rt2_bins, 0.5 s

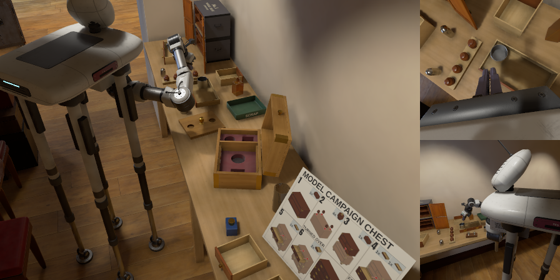R 637 -150 145, 50 0 -86, -2 -100 -1, 5. Base. Camera -910 -1215 1115, 67 41 -62, 51 -86 -3

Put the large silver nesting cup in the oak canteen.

0 160 105 87 127 129 128 70 128 128 128
